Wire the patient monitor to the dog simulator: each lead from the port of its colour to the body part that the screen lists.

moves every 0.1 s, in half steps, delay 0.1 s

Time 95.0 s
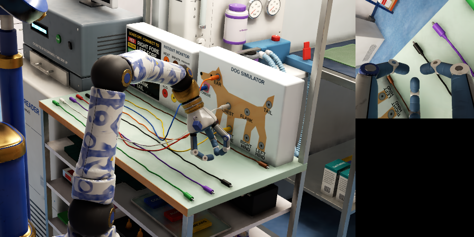C524 R538692628546584471433555551022t500481632i517510633m484510633e466618579

R508526483501528509500e510512531
R507522489501522509500
R504518495500514504500
R504512495
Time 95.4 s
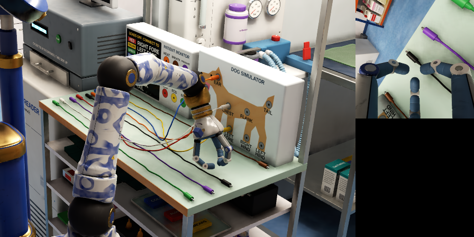C524 R539698625535586464440551562022t500481632i517510633m484510633e469620586

R502506499
R502502499
hold
hold
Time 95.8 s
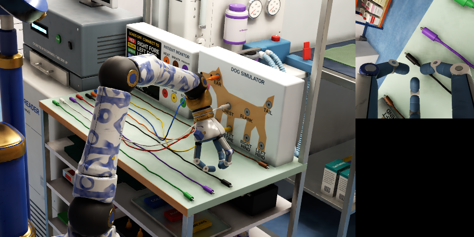C524 R539700624534586463442550564022t500481632i517510633m484510633e470621587

R506506494
R512514485
R514526484
R510536486
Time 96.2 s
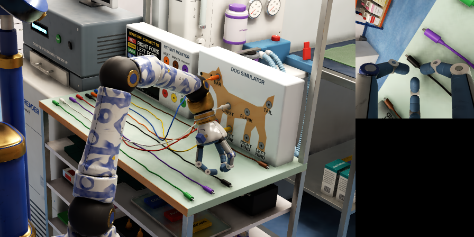C524 R541702622534586463442550564022t500481632i517510633m484510633e470621587

R505534492
R501524497t500503500i498499500m503498500
R500512500t500505500i496497500m504497500
R500506500i496498500m504498500
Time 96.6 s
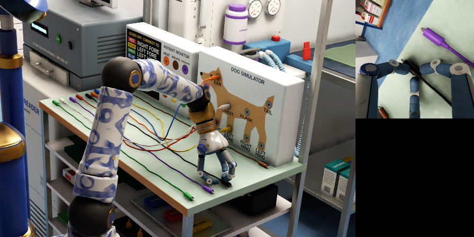C524 R542708621534586463442551564020t500482632i516508632m485508632e472622588

R498506501t500499500i496498500m504498500
R497508502i495498500m504498500
R497508502t500502499i497499498m503498498
Rt500504499i497499497m503499497
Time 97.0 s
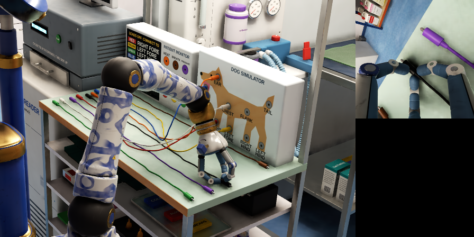C524 R542708621534586463442551564014t500480632i511506632m489505633e472622589

R498504501
R499502503i499499499
R499498503
R500496500
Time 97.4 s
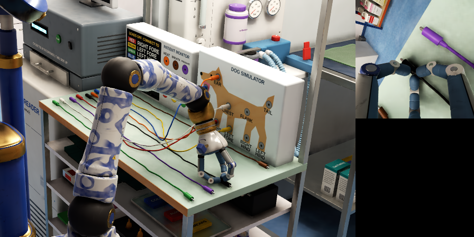C524 R542708621534586463442551564010t500484630i510506631m490505631e471622589

R500492500t500502500i497499499m502499499
R500486500i496498498m503498499
R500480500t500503499m504498498
R500478500t500503499i495498497m505498497
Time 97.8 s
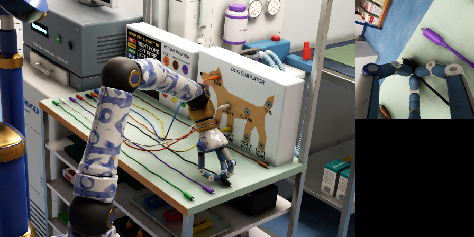C524 R542706621534586463442550564008t500485631i510505631m491505631e471621588

R500478500t500504499i494498497m506497497
R500480500i493497496m507497496
R500488500t500504498i492497495m508496495
R500496500t500504499i491496495m509496495
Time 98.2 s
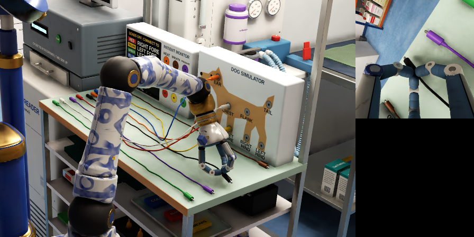C524 R542701621534586463442550564004t500489629i509504631m491503631e471621586

Rt500503499i490496494m510496494
Rt500503499i489496493m511496493
Rt500504499i488496492m512496492
R500498500t500505498i487495491m513495491
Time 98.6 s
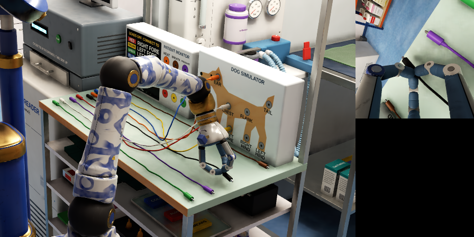C524 R542701621534586463442550564002t500491629i509503632m491502632e471621586

R501492502500496500500i486495490m514495490
R502486503499488498500t500505498
R505478504500478496500t500503499i488496492m512496492
R508472505501472494500t500502500i491497494m510497494
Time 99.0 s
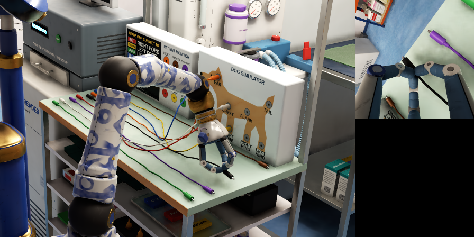C524 R542699622537586465438551560002t500492629i509503632m491503632e470620585

R511466510501468494500t500500501i492498495m508498495
R515460517499464494500i494499496m507499496
R522456524497464492500t500499501i495499497m506499497
R525452529500464493500i495500498m505500498
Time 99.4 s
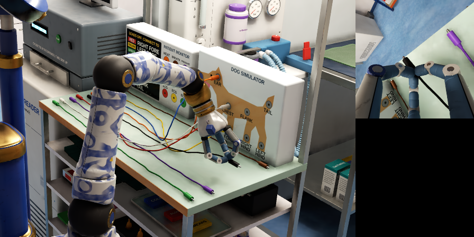C524 R545691625549584476428554542002t500492630i509503633m491503633e468617578

R527452535500464493500t500498501i496500498m504500498
R525452541500464493500
R522458547500466493500t500499501
R518462552500466493500t500499501i497500498m503500498
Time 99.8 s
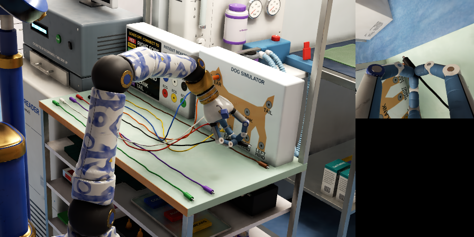C524 R551680634558581490422558521003t500490631i509503633m491503633e467617576

R507470557500464493500
R494482563500464493500i497500499m503500499
R482502561502464492500
R475522554502464492500
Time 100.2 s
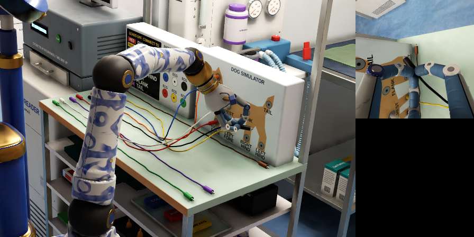C524 R552675647563578506422563500004t500490631i509504633m491503633e468617577

R472540541500464493500
R475552532500464493500
R485558526501464494500
R495558522501464494500
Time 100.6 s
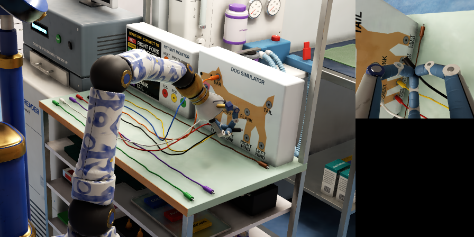C524 R547684657563574524429567479004t500489632i509504634m491503634e466616576

R507552519500464493500
R515542517499464494500
R521530515500470496500
R523520514501476497500
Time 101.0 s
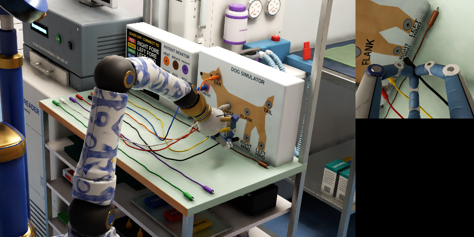C524 R549695662558571539441570461004t500489632i509504634m491503634e469617577

R517510513501484497500
R515504509
R508500505
hold
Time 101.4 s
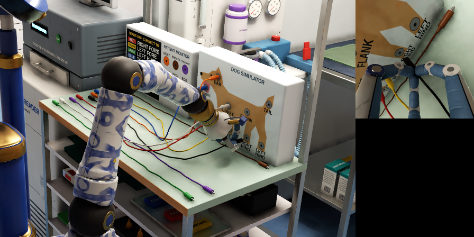C524 R552697665556570545446571455004t500489632i509504634m491503634e472618579

hold
R503498501502498499500
R505496504
R508496505
R509498506
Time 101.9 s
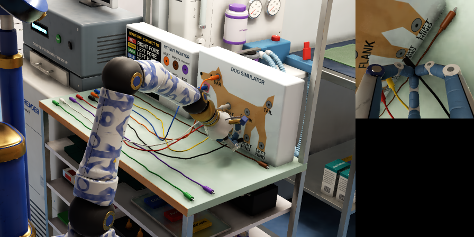C524 R553696665555570546447572455004t500489632i509504634m491503634e473618579

R508498505
R506498506
R506498506
R507500503
